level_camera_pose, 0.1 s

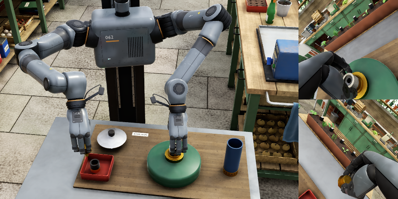R -225 916 933, 0 100 -1, 15 -1 -99, 17, tips 16 28 123, 25 62 125, 6 62 125, -13 55 121. L 84 1018 1029, 1 100 1, -6 -1 100, 36, tips 16 -19 124, 26 -71 125, 6 -71 125, -14 -65 121. Base. Camera 1143, -1 61 79, 100 1 0
R444729483500600499515499401017t500500500i500500500m500500500r500500500 L521754507501600501494499600036t500500500i500500500m500500500r500500500 B500500500

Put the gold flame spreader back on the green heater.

R453729486500600499517499402003t503518495i499487496m500496498 L521751507501600501494499600053t500510500i501489500m500488500r499486500
